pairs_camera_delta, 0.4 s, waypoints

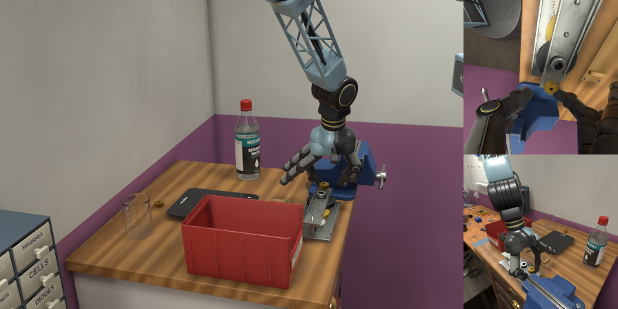R 268 66 1350, 9 80 60, -98 -3 19, 40, tips 0 -28 176, 30 124 157, 0 35 180, -30 122 159. Camera 643, -5 -93 -36

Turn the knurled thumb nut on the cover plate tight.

position x=-35 y=+1 z=+1 rotation rx=-0.7 ry=+0.4 rz=+0.1 grip=-10 thumb thumb_x=+0 thumb_y=+0 thumb_z=+0 index index_x=+0 index_y=+1 index_z=-1 middle middle_x=+0 middle_y=-11 middle_z=-2 ring ring_x=+0 ring_y=+3 ring_z=-3
